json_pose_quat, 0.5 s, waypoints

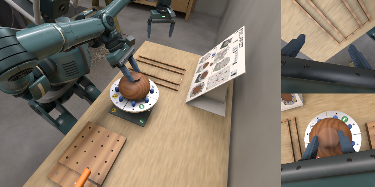R 396 -1 202, 56 1 -83, 1 -100 0, 48. L 380 349 203, 0 1 -100, -84 -54 -1, 106. Base. Camera 592 -429 617, -24 62 -75, 91 40 5
{"right": {"position": [0.396, -0.001, 0.202], "rotation": [0.002, -0.957, -0.004, -0.292], "gripper": 0.048}, "left": {"position": [0.380, 0.349, 0.203], "rotation": [0.004, -0.877, 0.481, 0.001], "gripper": 0.106}, "base": [0.000, 0.000, 0.000]}

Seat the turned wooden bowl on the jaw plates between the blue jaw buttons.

{"right": {"position": [0.396, -0.001, 0.191], "rotation": [-0.001, -0.957, -0.005, -0.290], "gripper": 0.038}, "left": {"position": [0.380, 0.348, 0.203]}}
